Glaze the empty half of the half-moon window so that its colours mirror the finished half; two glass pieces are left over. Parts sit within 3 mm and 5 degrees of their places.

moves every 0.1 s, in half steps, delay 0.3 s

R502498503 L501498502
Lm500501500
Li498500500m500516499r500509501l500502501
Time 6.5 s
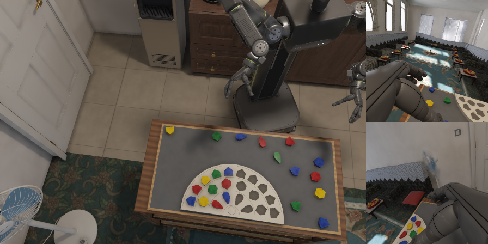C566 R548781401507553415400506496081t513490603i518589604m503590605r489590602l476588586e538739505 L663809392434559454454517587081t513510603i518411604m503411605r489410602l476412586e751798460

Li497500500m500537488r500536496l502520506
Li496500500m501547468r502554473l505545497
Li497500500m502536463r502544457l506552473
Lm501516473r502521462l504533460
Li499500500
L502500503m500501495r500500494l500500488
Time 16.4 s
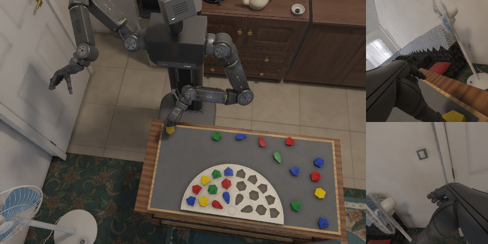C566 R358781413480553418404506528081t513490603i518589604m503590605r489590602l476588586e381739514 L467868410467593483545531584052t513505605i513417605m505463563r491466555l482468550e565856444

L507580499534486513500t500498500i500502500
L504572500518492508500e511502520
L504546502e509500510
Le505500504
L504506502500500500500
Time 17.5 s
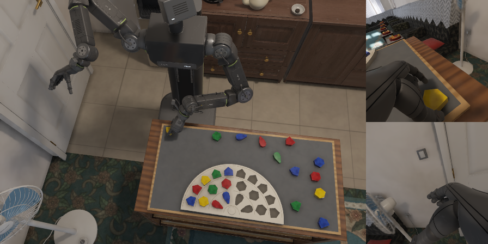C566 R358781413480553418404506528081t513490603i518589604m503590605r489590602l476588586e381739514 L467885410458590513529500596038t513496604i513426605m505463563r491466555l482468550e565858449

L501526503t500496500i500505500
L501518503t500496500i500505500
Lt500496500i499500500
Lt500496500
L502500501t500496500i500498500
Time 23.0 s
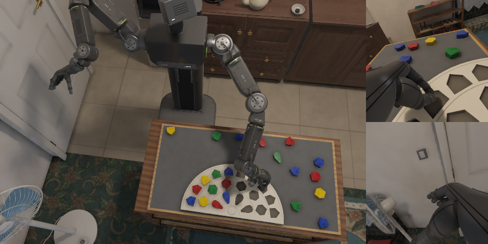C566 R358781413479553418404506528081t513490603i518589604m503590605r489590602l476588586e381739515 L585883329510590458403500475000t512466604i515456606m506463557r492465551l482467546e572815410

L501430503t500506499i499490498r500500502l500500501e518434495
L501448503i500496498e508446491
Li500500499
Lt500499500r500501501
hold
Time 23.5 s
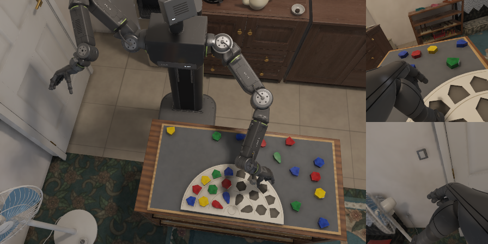C566 R358781413479553418404506528081t513490603i518589604m503590605r489590602l476588586e381739515 L585870329510590457403500476042t512498605i513424607m505463562r492465554l482467549e577807410

hold
Li500501500
L490498509500506500500i500499500
L472498520500514500500t500495500i500503500r500500499e518486510
L445498541500528500500t501499500i500501500r499500500e537480525
L418498563500544500500t500498500r499500500e548478534
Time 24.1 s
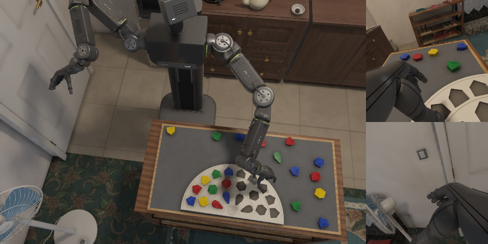C566 R358781413479553418404506528081t513490603i518589604m503590605r489590602l476588586e381739515 L585867329511590458403500475041t512497605i513424606m505463562r492466556l482467549e578803410

L394498578500556500500t500494500i500506500m500500499r500500499l501500499e550480539
L378500589500564500500t501500500i500499500m499500500r501500500l501501501e546484540
L372500595502568501500t500495500i500504500m500500499r500500499l501500500e536490533
L369500596502570501500t500503500i500498500m500500501r500500501l500500501e527496527
L367500595501570503500e516500518
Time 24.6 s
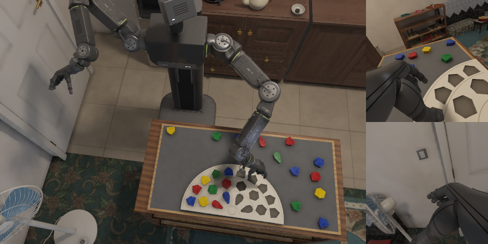C566 R358781413479553418404506528081t513490603i518589604m503590605r489590602l476588586e381739515 L572867338501590456400501498037t512494605i513426606m505463562r491466555l482467549e585800415

L365500594501570503500e509504510
L367500595501570503500e503504503
L367498595502570501500t500501500e492504492
L365498594500570500500e483510484
L366498592500572500500e474508475
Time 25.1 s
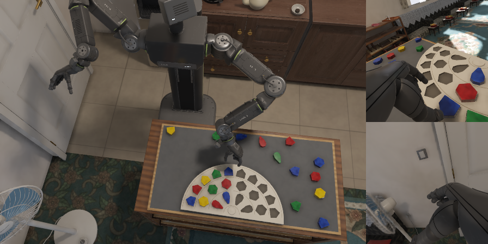C566 R358781413479553418404506528081t513490603i518589604m503590605r489590602l476588586e381739515 L546867355482590460409501542036t513494605i513427606m505463562r492466556l482467550e591799421

L364500591501572503500e465512470
L366500592501572503500e457512464
L365500594502570501500e447516457
L365502594500570500500e434516452
L364510591500570500500e419522450
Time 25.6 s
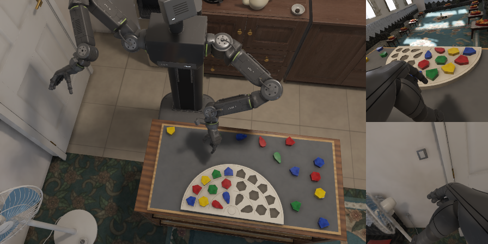C566 R358781413479553418404506528081t513490603i518589604m503590605r489590602l476588586e381739514 L514867378464590476447501585038t512495605i513426606m505463563r492466556l482467550e587800417

L365524590501570503500e414526452
L376544584501566503500e409534458
L391562575501558503500
L416572557499544502500
L446574538500528500500
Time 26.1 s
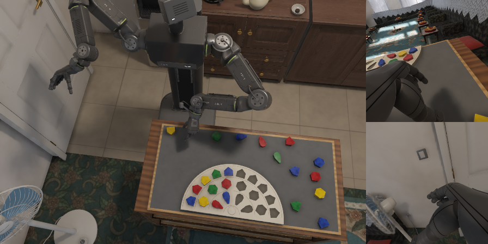C566 R358781413479553418404506528081t513490603i518589604m503590605r489590602l476588586e381739514 L485869398457590498495500600038t512495605i513426606m505463563r492466556l482467550e572804407

L473560521500516500500e469538502
L491536511
hold
hold
hold
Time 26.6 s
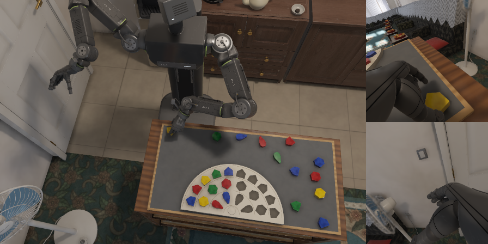C566 R358781413480553418404506528081t513490603i518589604m503590605r489590602l476588586e381739515 L468883409458590511525500597038t512495605i513426606m505463563r492466556l482467550e558815403

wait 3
L503498499
hold
L503498499
hold
hold
L502510501t500496500i500503500
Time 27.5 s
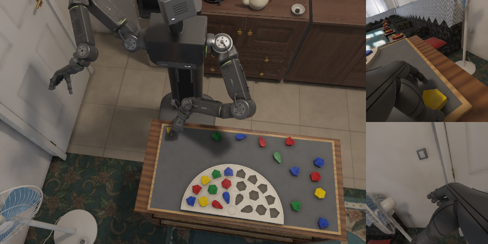C566 R358781413480553418404506528081t513490603i518589604m503590605r489590602l476588586e381739515 L468885409458590512526500596038t512495605i513426606m505463563r492466556l482467550e557815403

L502520501
L502528501t500496500
L502526501t500496500i500503500
L502518501i500503500
Lt500496500i500503500
Lt500496500i500504500
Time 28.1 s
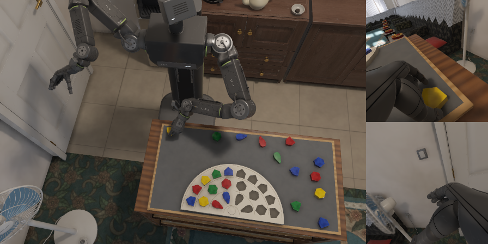C566 R358781413480553418404506528081t513490603i518589604m503590605r489590602l476588586e381739515 L468888409458590512526500596033t513492605i513429606m505463563r492466556l482467550e557817404

Lt500496500i500505500
Lt500496500i500505500
Lt500500499i500502500
L502488501t500495499i500506499m500500499r500500499l500500499
L502466501t500494499i500508498m500500497r500500497l500500498e502474490
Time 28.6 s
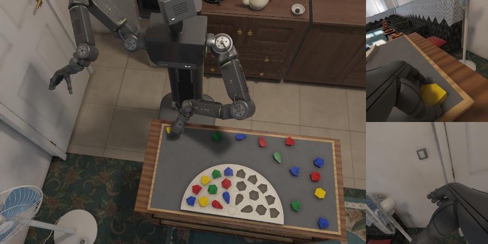C566 R358781413480553418404506528081t513490603i518589604m503590605r489590602l476588586e381739515 L468890409458590512526500596026t513487605i513434606m505463563r492466556l482467550e557819404

L502460501t501492500i501508499
L501470503t501493499i501506499m500500497l501500498
Lt500494499i501506499m500500497r500500498l501500498
Lt499501501i499499501m500500503r500500503l500500502
Lt499499501i499501501r500500503
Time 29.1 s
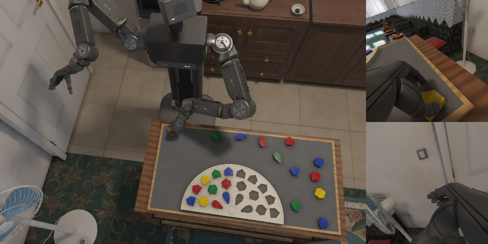C566 R358781413480553418404506528081t513490603i518589604m503590605r489590602l476588586e381739515 L468886409458590512526500596017t513482604i513441605m505463560r492466553l482467548e557816403

Lt499498501i499501501
Lt500496500i500504500
Lt500495500i500505500
L504492500t500495500i500505500
L511472494499496502500t500496500i501505500
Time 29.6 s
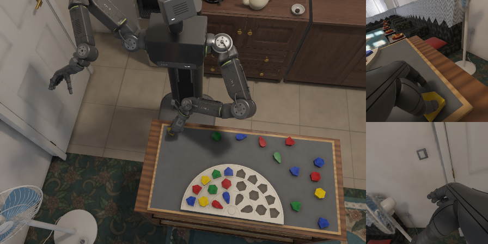C566 R358781413480553418404506528081t513490603i518589604m503590605r489590602l476588586e381739515 L468884409458590512526500596011t512477604i513444605m505464562r492467555l482467550e557815403

L532456481501486503500t500496500i501505500
L568456460503470503500t500496500i501505500e563466516
L601466437503454503500t500496500i500505500e587468531
L625480423504442506500t500495500i500505500e600474546
L634492417503436508500t500495500i500505499e602480555
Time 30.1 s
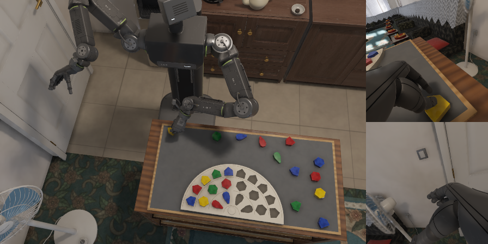C566 R358781413480553418404506528081t513490603i518589604m503590605r489590602l476588586e381739515 L471880407457590510522500598001t513471604i514451606m505463562r492467555l482467550e560813403

L640498415501436507500t500495500e592482560
L640500413501436507500t500496498i501506498e578484560
L639500412499434506500t500495498i501506498m500500498r500500498l501500498e567484556
L639500412499434506500m500500497e553486549
L638500414499434506500i501506498r500500497e544486543
